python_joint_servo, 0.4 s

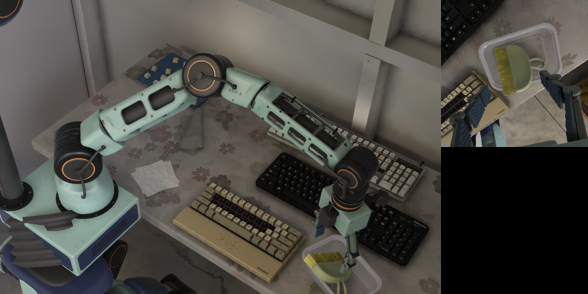R joints 44 52 -49 70 40 78 -67, 249 -551 133, 3 6 -100, -41 -91 -7, 94. Torso joints 251. Base. Camera -599 -873 1332, 56 42 -71, 60 -80 0
arm.servo_j([0.763, 0.905, -0.857, 1.216, 0.692, 1.361, -1.169])
arm.gripper.move(0.094)
torso.move(0.251)
base.move(0.000, 0.000, 0.000)

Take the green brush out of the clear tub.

arm.servo_j([0.757, 0.932, -0.836, 1.258, 0.700, 1.283, -1.193])
